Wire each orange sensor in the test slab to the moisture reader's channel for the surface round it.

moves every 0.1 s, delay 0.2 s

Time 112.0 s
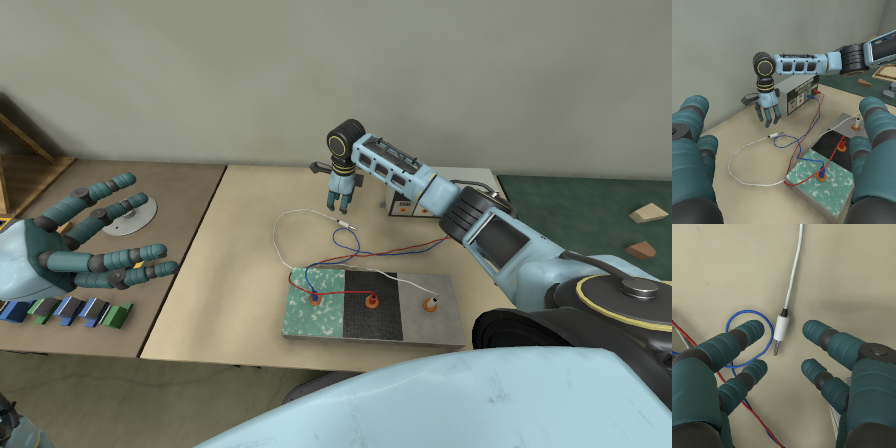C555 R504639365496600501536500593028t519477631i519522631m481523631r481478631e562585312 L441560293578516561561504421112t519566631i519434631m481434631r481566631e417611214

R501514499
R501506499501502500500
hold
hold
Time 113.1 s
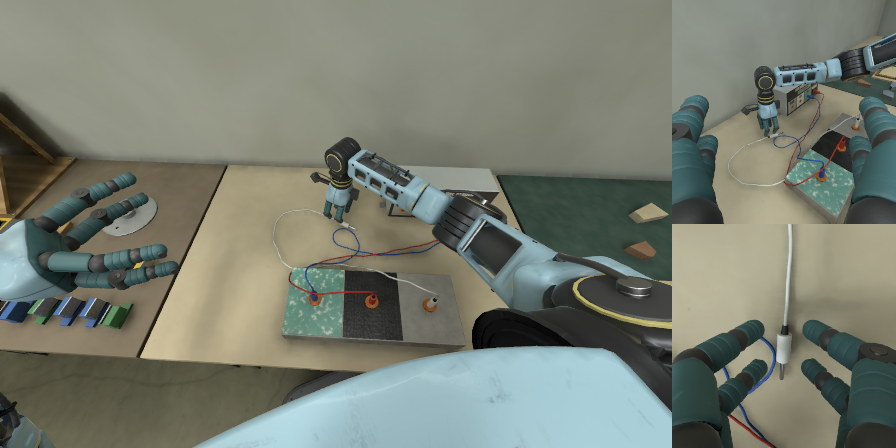C555 R504646366496600502544500590028t519477631i519522631m481523631r481478631e561588311 L441560293578515561561504421112t519566631i519434631m481434631r481566631e417611214

R499508502500502500500t500501500m500499500r500501500
R497516504500504500500t500509497i500487496m500486496r500513496
R496521504500506501500t500503500i500497500m500496500r500503500
R498521502500506501500t500512496i500483494m500482494r500517494
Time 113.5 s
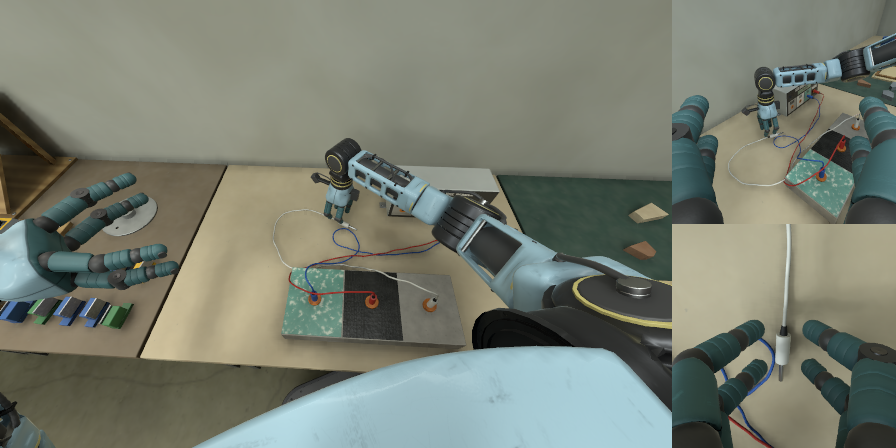C555 R503649366496600502545500589024t519480631i519520630m481520631r481480631e559588311 L441560293578515561561504421112t519566631i519434631m481434631r481566631e417611214

R499516500500505501500t500498501i500503501m500503501r500497501
R500511499i500504502r500496502
R501506500r500492503
R501503501
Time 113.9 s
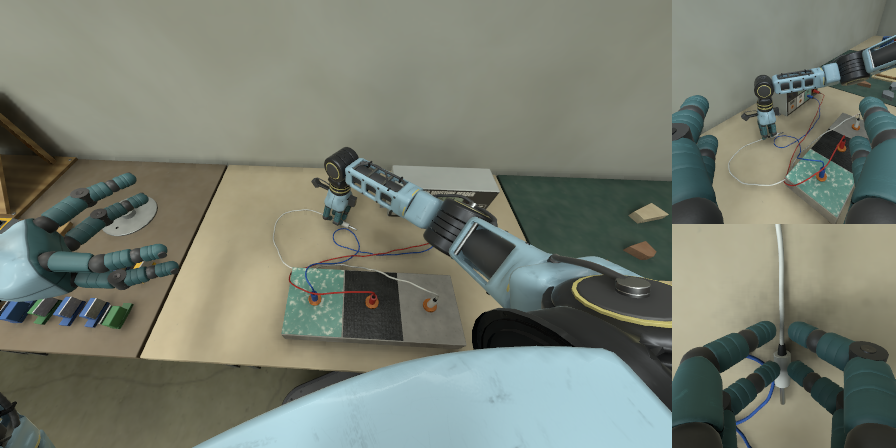C555 R503655367495600502551501586015t519483630i519514629m481514630r481485629e557589310 L441560293578515561561504421112t519566631i519434631m481434631r481566631e417611214

hold
hold
hold
hold
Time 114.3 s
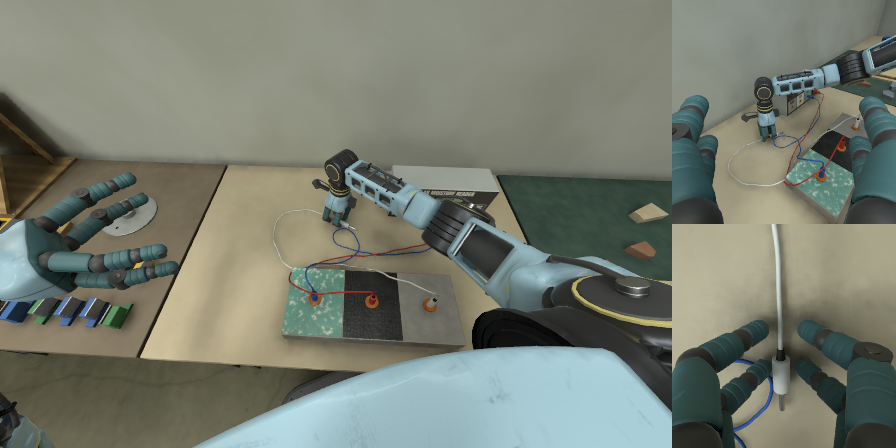C555 R503656368495600502551501586021t519481631i519518631m481518631r481481631e556589310 L441560293578515561561504421112t519566631i519434631m481434631r481566631e417611214

R501500499t500504500i500495500m500496500r500505500
hold
R501501499t500504500i500495500r500505500
R501501499t500504500i500495500m500496500r500505500
Rt500504500i500495500m500501500r500501500
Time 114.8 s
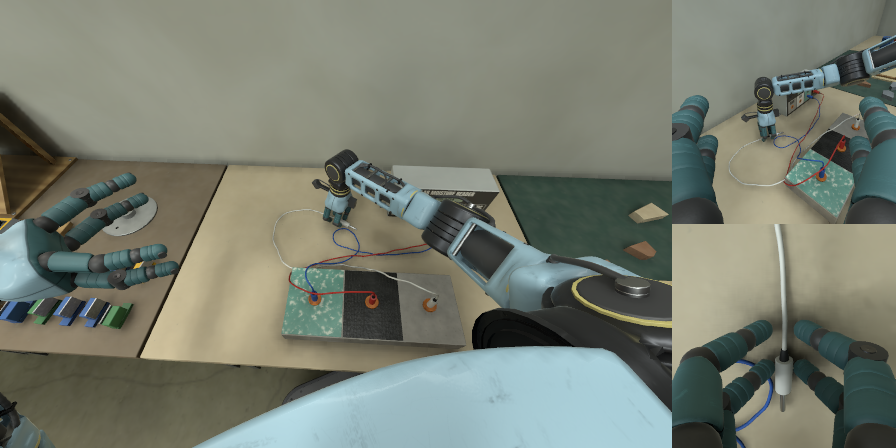C555 R503656368495600502551501586013t519485631i519514631m481515631r481485631e556589310 L441560293578515561561504421112t519566631i519434631m481434631r481566631e417611214

Rt500504500i500495500r500499500
Rt500504500i500495500m500501500
Rt500504500i500495500
Rt500504500i500494500
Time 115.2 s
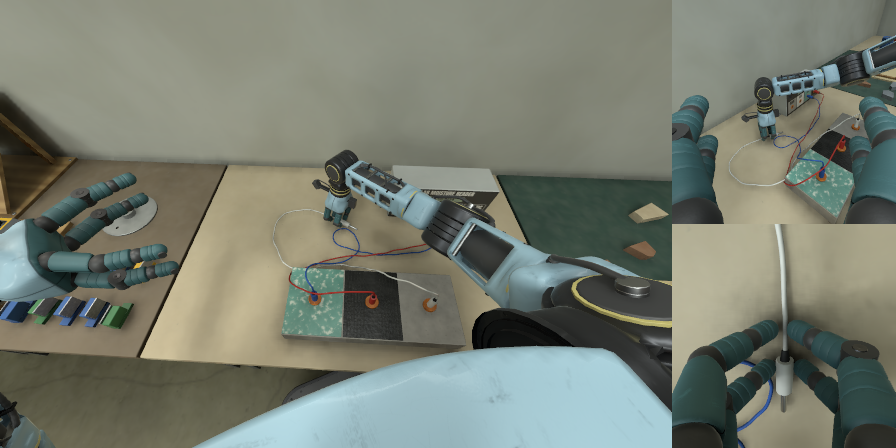C555 R503657368495600502551501586003t519489631i519509631m481516631r481485631e556589310 L441560293578515561561504421112t519566631i519434631m481434631r481566631e417611214

Rt500505500i500494500
Rt500505500i500493499
Rt500506499
Rt500504499i500494498m500498500r500502500
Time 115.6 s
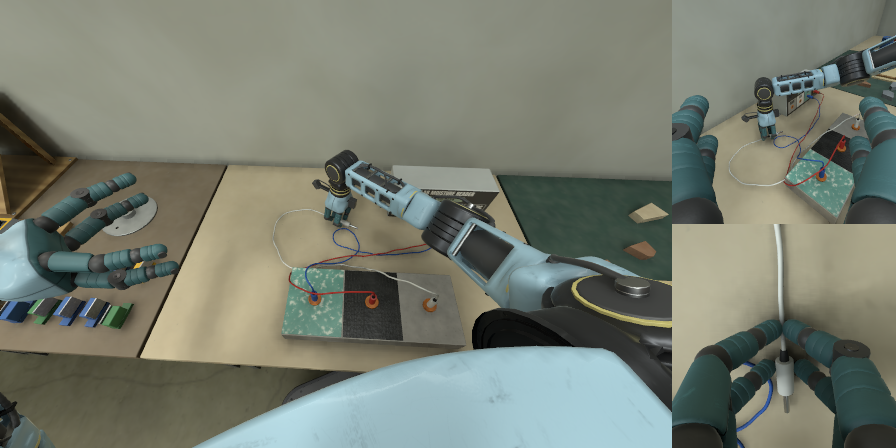C555 R503657368495600502551501586000t519491632i519507633m481516631r481485631e556589310 L441560293578515561561504421112t519566631i519434631m481434631r481566631e417611214

Rt500517491i500474485m500478490r500522490
Rt500529481i500459467m500461475r500539474
Rt500536472i500451450m500454461r500546460
R500500499
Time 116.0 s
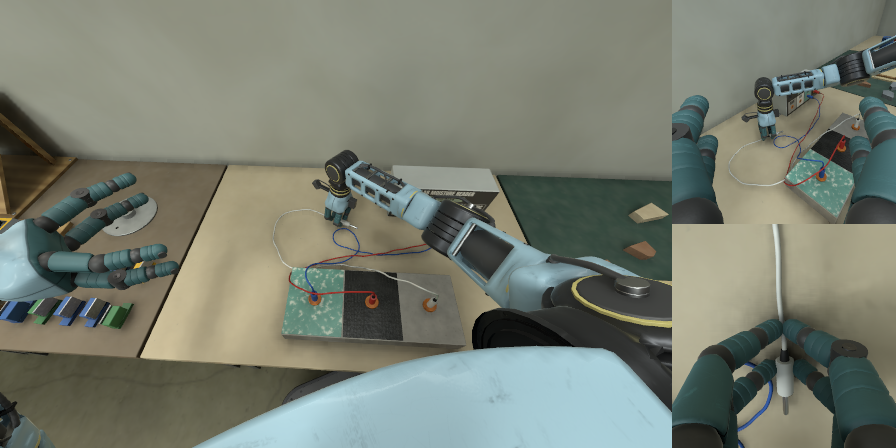C555 R503657368495600502551501586000t519493632i519506633m481514630r481488631e556589310 L441560293578515561561504421112t519566631i519434631m481434631r481566631e417611214

hold
hold
R500495500
R501489500500499500500
R501482499501496500500
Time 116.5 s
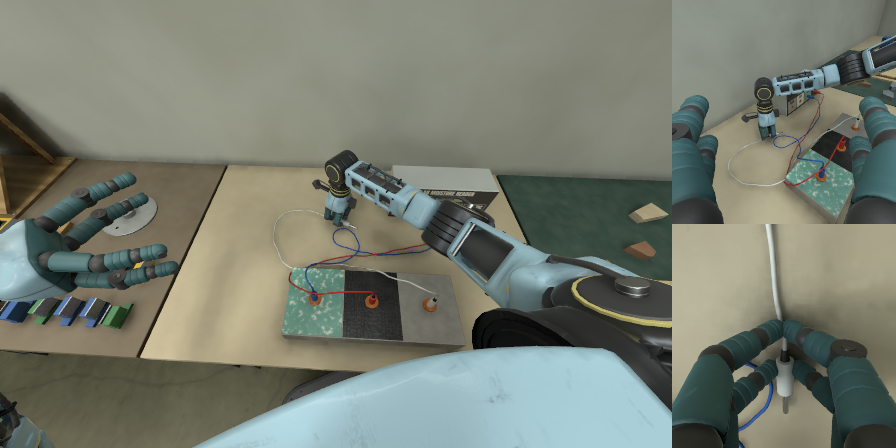C554 R503657368495600502551501586000t519494631i519505632m481513630r481489630e556589310 L441560293578515561561504421112t519566631i519434631m481434631r481566631e417611214

R502477498500492500500i500453451
R502471498500486500500
R504467498500482500500
R506464497500478501500
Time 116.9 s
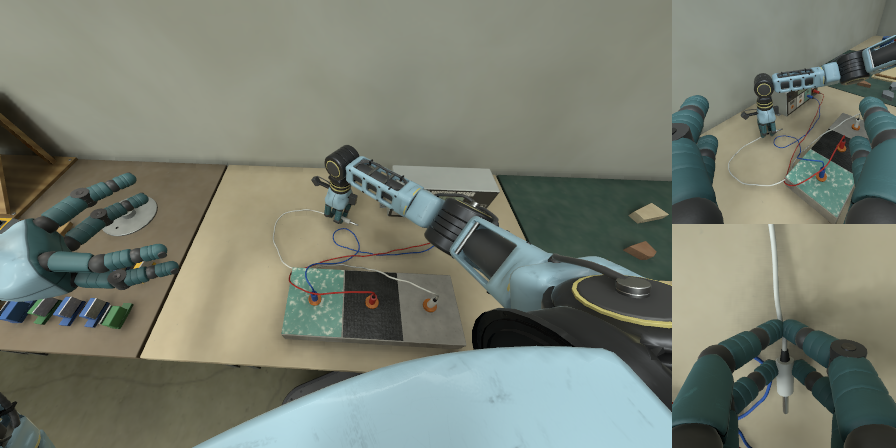C555 R503651367495600502546500589000t519494631i519505632m481513630r481489630e559588311 L441560293578515561561504421112t519566631i519434631m481434631r481566631e417611214

R508463496500477501500
R510462496500477501500
R511463495500477501500e515485507
R513464494500477500500
